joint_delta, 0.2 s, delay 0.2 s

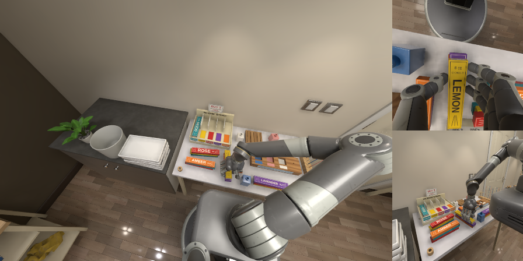R joints 54 67 54 137 -109 54 -35, 378 26 65, -5 7 -100, -13 99 8, 39, tips 0 -33 176, 30 30 178, 0 30 178, -30 30 178. Torso joints 889. Base. Camera 13 173 950, 59 14 -79, 22 -97 0

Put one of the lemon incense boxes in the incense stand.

R501497502501503500498484t500509498i500497499m500496499r500498499 B500500500
